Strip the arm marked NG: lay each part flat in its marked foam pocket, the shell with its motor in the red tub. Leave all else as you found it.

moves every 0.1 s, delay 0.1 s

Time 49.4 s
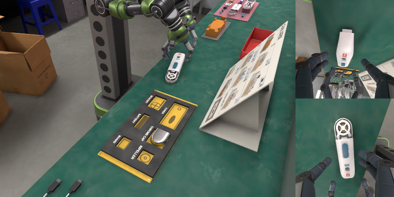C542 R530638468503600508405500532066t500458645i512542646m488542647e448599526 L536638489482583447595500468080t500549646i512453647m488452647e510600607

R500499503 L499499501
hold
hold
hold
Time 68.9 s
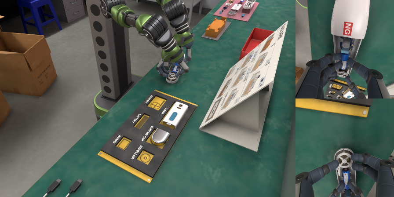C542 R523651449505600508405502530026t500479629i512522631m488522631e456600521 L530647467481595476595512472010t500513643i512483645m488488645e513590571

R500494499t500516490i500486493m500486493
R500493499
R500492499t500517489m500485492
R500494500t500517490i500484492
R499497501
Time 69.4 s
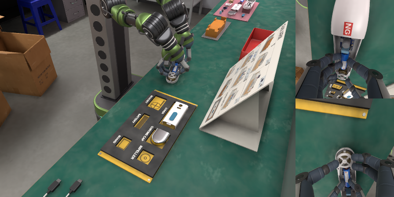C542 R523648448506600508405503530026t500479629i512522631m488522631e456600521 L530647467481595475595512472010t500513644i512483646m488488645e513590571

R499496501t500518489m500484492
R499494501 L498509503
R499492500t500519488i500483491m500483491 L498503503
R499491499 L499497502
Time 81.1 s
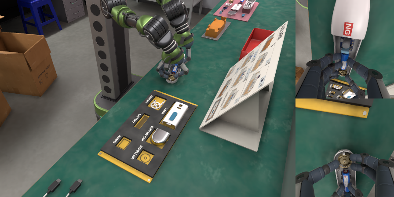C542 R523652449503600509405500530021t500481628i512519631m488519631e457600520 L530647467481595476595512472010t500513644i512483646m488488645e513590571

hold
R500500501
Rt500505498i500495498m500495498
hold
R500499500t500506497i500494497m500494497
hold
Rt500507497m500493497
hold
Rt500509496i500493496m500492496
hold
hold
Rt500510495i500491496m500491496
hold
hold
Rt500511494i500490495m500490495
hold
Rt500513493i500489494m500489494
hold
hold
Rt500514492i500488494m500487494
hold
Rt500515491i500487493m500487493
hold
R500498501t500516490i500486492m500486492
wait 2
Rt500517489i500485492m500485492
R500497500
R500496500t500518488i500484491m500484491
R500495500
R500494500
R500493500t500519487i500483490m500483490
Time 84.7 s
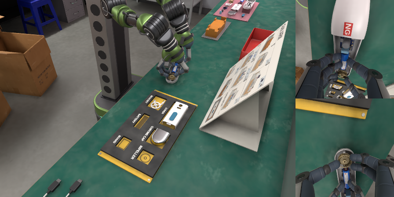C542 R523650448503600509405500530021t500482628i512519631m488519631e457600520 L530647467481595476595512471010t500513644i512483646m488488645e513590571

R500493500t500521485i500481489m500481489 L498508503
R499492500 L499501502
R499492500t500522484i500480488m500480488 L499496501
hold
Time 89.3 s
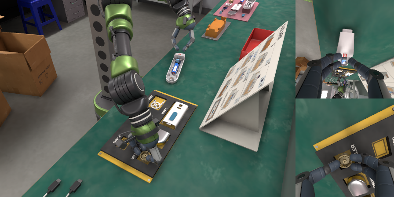C542 R495653349500600500436500577020t500482628i512519631m488520631e471565442 L536638488483583446595500469016t500517645i512484646m488484646e510600608

R500496502t500511494i500490496m500490496 Lt500512500i500488500m500488500
Rt500499500i500501500m500501500 Lt500519500i500480500m500480500
R500494502t500498500i500502500m500502500 Lt500524500i500475500m500475500
R500484502t500496500i500504500m500504500 Lt500521500i500478500m500478500
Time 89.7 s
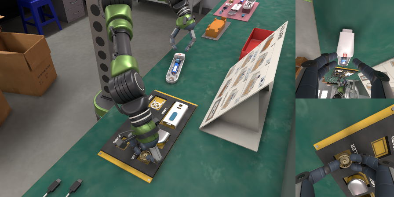C542 R495652349500600500436500577021t500481628i512519631m488520631e471565442 L536638488483583446595500469052t500535646i512466646m488466646e510600608

R500472504t500494500i500507500m500506500
R504464517500498500500t500494501 Lm500493500
R508464533501496500500t500495501
R513475550501494499500
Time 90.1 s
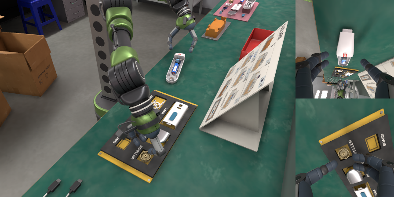C542 R496642353500600500435500576034t500474629i512526631m488525631e471575451 L536638488483583446595500469079t500548646i512452646m488452647e510600608

R515487560501493499500m500501499
R517497566502492499500
R518500568502491499500
R518501568502491499500i500500499
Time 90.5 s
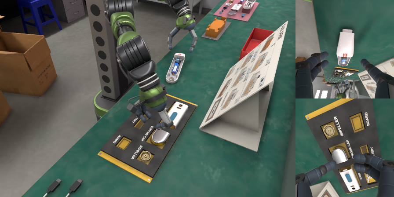C542 R502639374501600501428500569036t500473629i512526631m488526630e470589470 L536638488483583446595500469079t500549646i512452646m488452647e510600608

R518501568502491499500
R518501567502492499500
R518501567502492499500
R518500567502492499500
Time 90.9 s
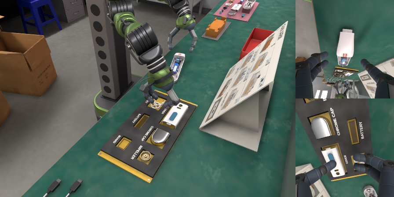C542 R509639398502600503421500562036t500473629i512526630m488526630e469597489 L536638488483583446595500469079t500549646i512452646m488452647e510600608

R518500567502491499500
R518500567502491499500
R518501566502492499500
R518501566502492499500
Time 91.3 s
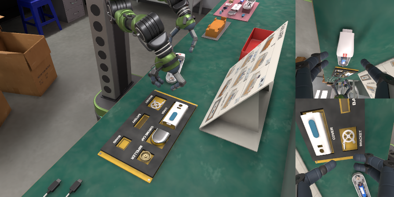C542 R516640421502600504415500553036t500473629i512526630m488526630e465600505 L536638488483583446595500469079t500549646i512452646m488452647e510600608

R517501567502492499500
R517500567502492499500
R517500566502491499500
R518500566502491499500
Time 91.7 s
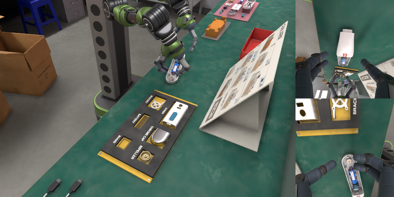C542 R523640444502600506410499544036t500473629i512526630m488526630e458601519 L536638488483583446595500469079t500549646i512452646m488452647e510600608

R518501566502492499500
R517501565502492499500
R516501561501492499500
R514500552501493499500
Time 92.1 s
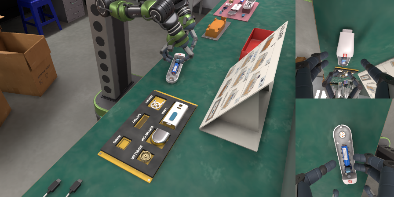C542 R529641467502600508406499535036t500473629i512526630m488526630e449599526 L536638488483583446595500469079t500549646i512452646m488452647e510600608

R511500540501495499500
R506500524
R502499512501499499500
R500499504
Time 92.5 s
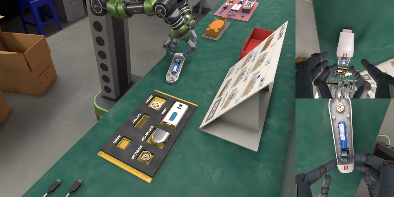C542 R532641477503600509405500531036t500473629i512526630m488526630e444599526 L536638488483583446595500469079t500549646i512452646m488452647e510600608

hold
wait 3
R499500500
R499501499
hold
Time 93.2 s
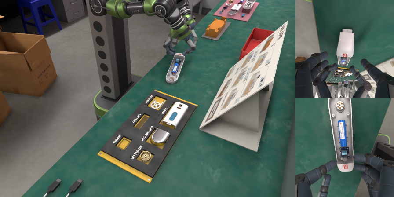C542 R532641477503600509405500531036t500473629i512526630m488526630e444599526 L536638488483583446595500469079t500549646i512452646m488452647e510600608

R500500500
R500499501
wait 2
R499508502t500505500i500495500m500495500 L499510500t500492500i500509500m500509500
R499517503 L499521500499500501500t500488500i500513500m500512500
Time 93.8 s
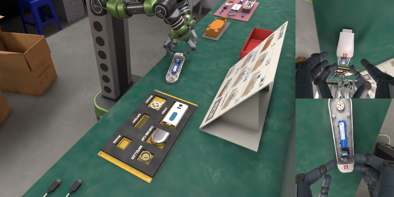C542 R533641477503600509405500531036t500473629i512526630m488526630e444599526 L536638488483583446595500469079t500548646i512452646m488452647e510600608

R499521503t500502500i500499500m500498500 L499525500t500488500i500512500m500512500
R500517502t500506497i500495498m500495498 L500522501t500488500i500512500m500512500
R500510502t500501500i500500501m500499500 L500514501t500488500i500512500m500512500
Rt500506498i500496499m500496499 Lt500499500i500501500m500501500
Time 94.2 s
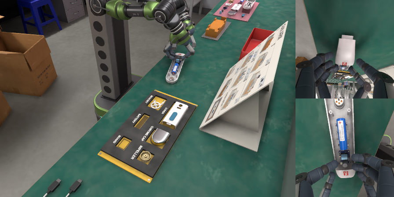C542 R533648477503600509405500531025t500479628i512521630m488521630e443598527 L536646488482582446595500469049t500533646i512467646m488467647e510600608

Rt500498502i500500501m500501501 Lt500486496i500510498m500511498
Rm500501501 Lt500469487i500523493m500525492
Lt500456475i500535486m500538485
Rt500504500i500496500m500496500 L499500501t500457476i500535485m500539484
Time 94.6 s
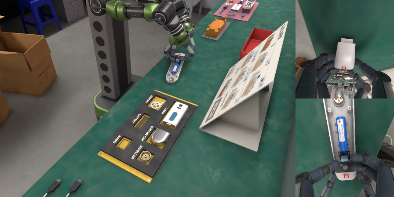C542 R533648478503600509405500531025t500479629i512520630m488521630e443598527 L536647488482582446595500469041t500528644i512471646m488469646e510600608

R499499500i500495500m500495500 L499503501i500537484m500541483
Rt500505500i500495500m500495500 L499506501
Rt500505500i500495500m500495500 L500509502
Rt500505500i500495500m500495500 L500511502
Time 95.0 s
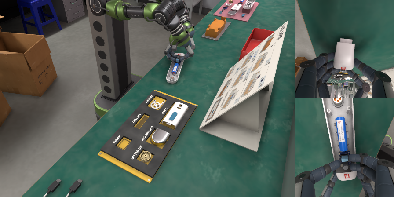C542 R532648478503600509405500531016t500483629i512516630m488516630e443598527 L536647488482582445595500469040t500527643i512471646m488469646e510600608

Rt500505500i500495500m500495500
Rt500505500i500501500m500495500 Lt500458476i500537485m500539484
Rt500505497i500496498m500497498
Rt500515488i500487492m500489493
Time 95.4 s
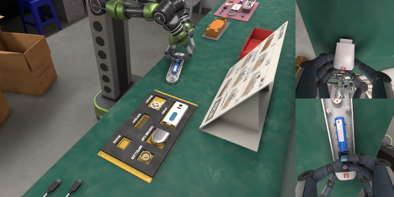C542 R532648478503600509405500531008t500488630i512514631m488512631e443598527 L536648488482581445595500469040t500527643i512471646m488468646e510600608

Rt500523479i500479487m500481487
Rt500524476i500478485m500479485
Rt500524478i500478486
Rt500523479m500479486
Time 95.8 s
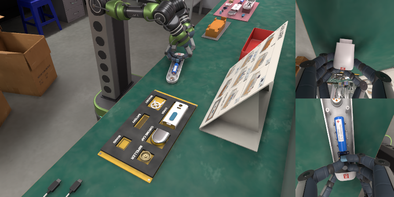C542 R532649478502600509405499531004t500490627i512512630m488511629e443598527 L536648488482581445595500469040t500527643i512471646m488468646e510600608

R501497499t500523480
R501496498
R501494498
R501492498
R501490498
R500491499
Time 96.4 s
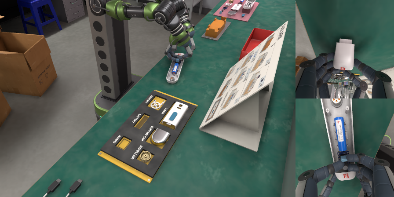C542 R532647477503600509405500531004t500491627i512512630m488511630e444598527 L536648488482581445595500469040t500527643i512471646m488468646e510600608

R499493500t500520484i500480487m500480487
R499493500t500517487i500482489m500483489 L499509502
R500492499t500516489i500484490m500484490 L499505502
R500492499 L499500501
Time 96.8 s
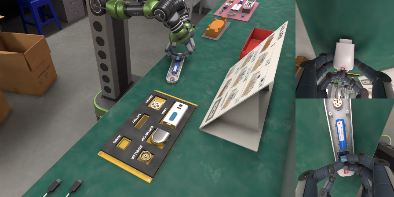C542 R532644477503600509405500531004t500490627i512512630m488511630e444598527 L536648488482581445595500469040t500527643i512471646m488468646e510600608

L499499501
hold
hold
R499499501
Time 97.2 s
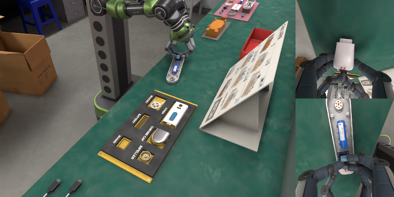C542 R532643477503600509405500531004t500490627i512512630m488511630e444599527 L536647488482582446595500469040t500527643i512471646m488468646e510600608

hold
R499498500
R497490496 L499499501
R495482489
R489481476500501500500
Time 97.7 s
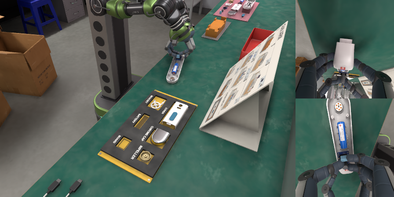C542 R532640475503600509405500531004t500490627i512512630m488511630e445599527 L536647488482582446595500469040t500527643i512471646m488468646e510600608

R483486464499502501500
R478493453499503502500
R475498447499504502500
R473501443499504502500
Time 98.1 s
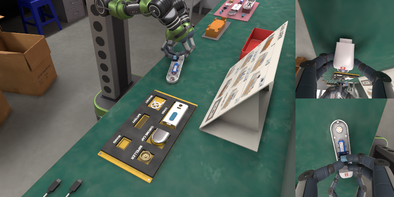C542 R525637460502600509406499534004t500490627i512512630m488511630e452600525 L536647488482582446595500469040t500527643i512471646m488468646e510600608

R472502442499503503500i500482488m500483488
R472503442499503503500t500519486i500480486m500481486
R472503442498503503500t500521484i500478485m500479485
R472503443498504502500t500522482i500478484m500478484 L500499501
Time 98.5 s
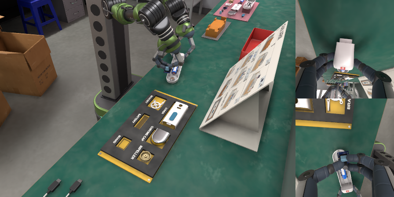C542 R515638440500600508407496538004t500490627i512512630m488511630e460601516 L536647488482582446595500469040t500527643i512471646m488468646e509600608

R472502443498504502500t500520485i500479486m500480486
R473502443499503503500t500522483i500478484m500478484
R473502443499503503500
R473502443498503503500
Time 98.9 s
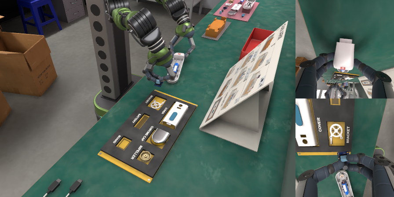C542 R505639419497600507409494542004t500490627i512512630m488511630e464600503 L536647488482582446595500469040t500527643i512471646m488468646e510600608

R472502443498504502500
R472501443498504502500
R473501443499504502500
R473501443499503503500
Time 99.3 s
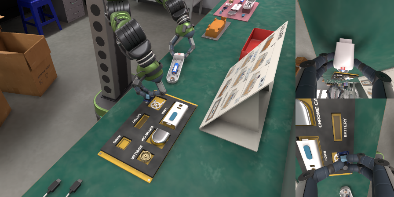C542 R495640399495600507411493546004t500490627i512512630m488511630e466596487 L536647488482582446595500469040t500527643i512471646m488468646e509600608

R473502443498503503500
R473502443498503502500
R473502443498503502500
R473504445498504502500
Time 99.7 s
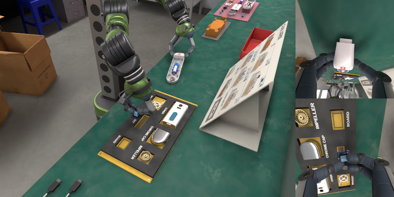C542 R485642378492600506413491549004t500490627i512512630m488511630e465589469 L536647488482582446595500469040t500527643i512471646m488468646e509600608

R476508450498504502500
R482517463
R489524477499501501500t500521484i500477483m500478483
R494525491
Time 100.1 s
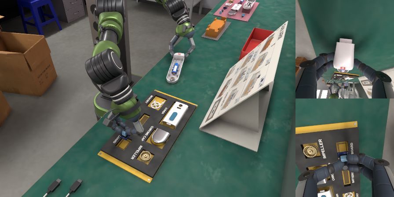C542 R478647363491599505415489552004t500490627i512511630m488511630e464579455 L536647488482582446595500469040t500527643i512471646m488468646e509600608

R498519498
R499511501
Rt500519487i500479485m500480485
Rt500516491i500482488m500482487
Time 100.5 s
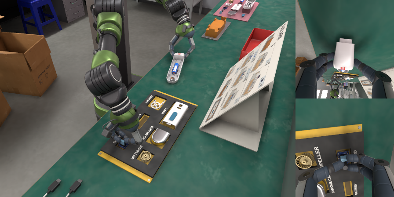C542 R478653362490599505415489552004t500490627i512511630m488511630e463578454 L536647488482582446595500469040t500527643i512471646m488468646e509600608

Rt500514492i500483488m500483488
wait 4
R500498501
hold
hold
R500498502t500508496i500491495m500491494
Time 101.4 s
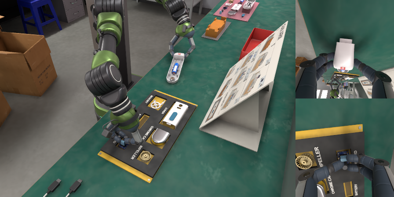C542 R478653362490599505415489552004t500490628i512511630m488511630e464578454 L536647488482582446595500469040t500527643i512471646m488468646e509600608

R500497502t500501500i500499500m500499500
Rt500499500i500501500m500501500
R500495501t500498499i500502500m500503500
R500485501t500497499i500503499m500504499
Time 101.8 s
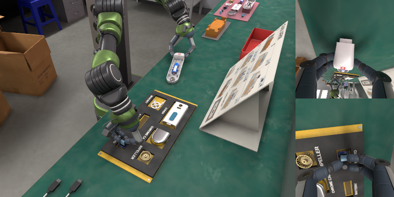C542 R478652362490599505415489552009t500488629i512513631m488513630e464578454 L536647488482582446595500469040t500527643i512471646m488468646e509600608

R499474501t500492500i500507500m500508500
R499469502t500490501i500508500
R499471502t500493501i500505500
R500480502
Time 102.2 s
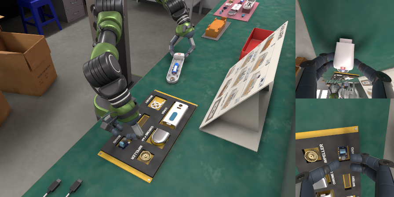C542 R478643362491599505415489552025t500478629i512521631m488520630e463579455 L536647488482582446595500469040t500527643i512471646m488468646e509600608

hold
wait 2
Rt500500501
Rt500494507i500506506m500507506
Rt500477516i500522515m500523515
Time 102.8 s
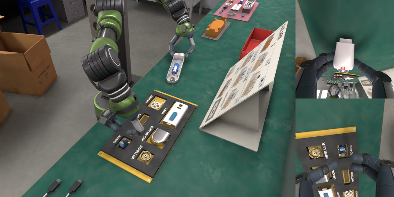C542 R478641362490599505415489552026t500477630i512521631m488521631e463579455 L536647488482582446595500469040t500527643i512471646m488468646e509600608

Rt500459516i500541516m500541516
Rt500459509i500545509m500544509
hold
Rt500485498i500515498m500515498
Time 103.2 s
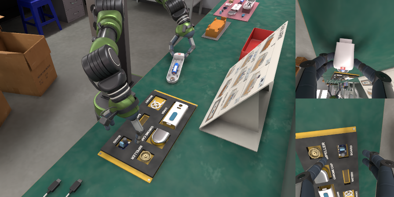C542 R478641362490599505415489552114t500435647i512566648m488565648e464579455 L536647488482582446595500469040t500527643i512471646m488468646e509600608

hold
hold
R504499511498495499500t500504500i500496500m500496500
R509498522495489497500t500512500i500488500m500488500
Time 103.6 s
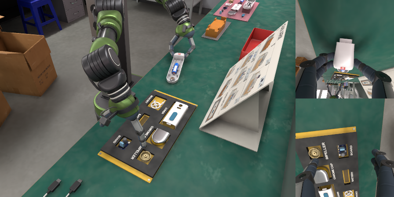C542 R478641363490599505415489552126t500425645i512574647m488574646e463580456 L536647488482582446595500469040t500527643i512471646m488468646e509600608

R515498535493483496500t500512500i500488500m500488500
R519497543491478495500t500511500i500489500m500489500
R522498551490474494500t500511500i500489500m500489500
R524498556489471493500t500511500i500489500m500489500
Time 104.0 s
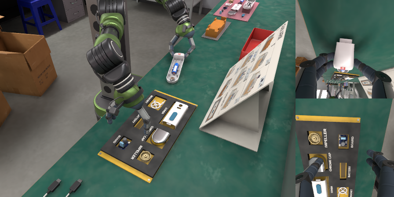C542 R484640374495600494406497533102t500440646i512559647m488559647e463590472 L536647488482582446595500469040t500527643i512471646m488468646e509600608

R526499559489470492500t500511500i500489500m500489500
R526499559489470492500t500504500i500497500m500497500
R527499559489469492500t500521498i500484499m500484499
R526498559488469492500t500501500i500499500m500499500
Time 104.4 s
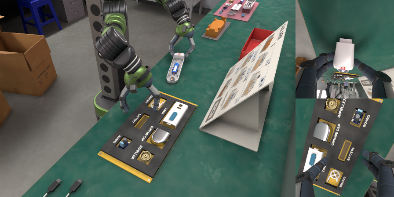C542 R493640394508598481400508497081t500451646i512549647m488549647e463598492 L536647488482582446595500469040t500527643i512471646m488468646e509600608

R526498559488469492500t500521497i500483499m500483499
R526499560489469492500t500494500i500504500m500504500
R526499559489469493500t500493500i500504500m500504500
R526499559489469493500
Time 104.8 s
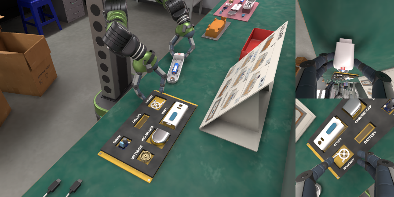C542 R504640414526593473410513459061t500462645i512540647m488540647e461600509 L536647488482582446595500469040t500527643i512471646m488468646e510600608

R526498558488469492500
R526499558488469492500
R526499558489469492500
R526499558489469492500
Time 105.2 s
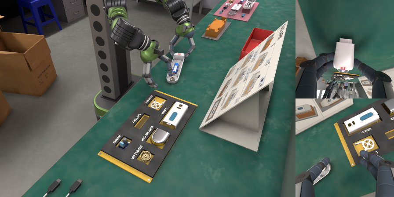C542 R514639434544586473433511427074t500454646i512545647m488545647e459600522 L536647488482582446595500469040t500527643i512471646m488468646e510600608

R526499558489469492500
R525499556489470492500
R521501548490473493500
R516504538491477494500
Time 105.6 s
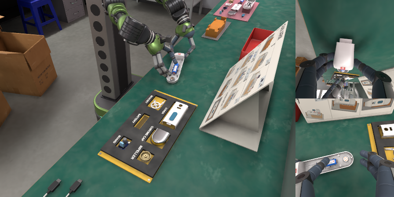C542 R523639454560578481465504406075t500453646i512545647m488545647e455599530 L536647488482582446595500469040t500527643i512471646m488468646e510600608

R511513527494485496500
R508521519
R504522511
R502517506
